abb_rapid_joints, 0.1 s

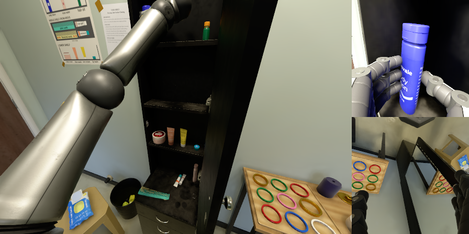R joints 27 121 37 134 -71 68 51, 279 -243 625, 21 31 -93, -44 87 20, 126, tips 0 -75 145, 23 74 147, 0 74 147, -23 74 147. L joints 119 13 -64 41 -12 -89 150, 756 348 966, 60 80 -5, 80 -60 0, 26, tips 0 24 145, 23 -20 147, 0 -20 147, -23 -20 147. Torso joints 659. Base. Head 17 25. Camera 142 26 816, 86 27 -43, 30 -95 0
T_ROB_R: MoveAbsJ [27.1,121.3,36.9,134.4,-71.1,67.6,50.9], vmax, fine, tool0;
T_ROB_R: g_MoveTo 126.1;
T_ROB_R: Set_thumb [0.0,-75.3,145.1];
T_ROB_R: Set_index [23.0,73.6,146.7];
T_ROB_R: Set_middle [0.0,73.6,146.7];
T_ROB_R: Set_ring [-23.0,73.6,146.7];
T_ROB_L: MoveAbsJ [119.1,13.3,-64.0,41.0,-12.4,-88.8,149.8], vmax, fine, tool0;
T_ROB_L: g_MoveTo 26.0;
T_ROB_L: Set_thumb [0.0,23.6,144.7];
T_ROB_L: Set_index [23.0,-20.4,147.1];
T_ROB_L: Set_middle [0.0,-20.1,146.6];
T_ROB_L: Set_ring [-23.0,-19.8,146.7];
Set_torso [659.4];
Set_base [0.0,0.0,0.0];
Set_head [17.3,25.1];

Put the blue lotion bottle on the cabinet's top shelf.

T_ROB_L: g_MoveTo 28.2;
T_ROB_L: Set_thumb [0.0,24.6,144.7];
T_ROB_L: Set_index [23.0,-21.9,147.1];
T_ROB_L: Set_middle [0.0,-21.6,146.7];
T_ROB_L: Set_ring [-23.0,-21.3,146.8];
